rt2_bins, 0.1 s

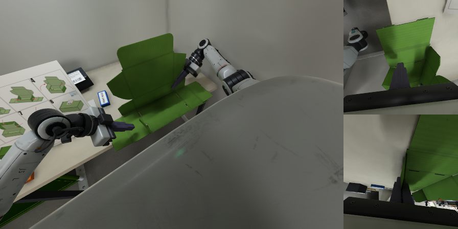R 525 -346 845, 4 78 -62, -100 5 0, 2. L 418 -33 859, 6 -56 -83, 99 -5 11, 0. Base. Head -37 57. Camera 126 -41 1312, 44 -33 -84, -60 -80 0

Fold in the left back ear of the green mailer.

0 128 128 128 128 128 128 253 146 136 126 137 112 131 255 128 128 128 128 128
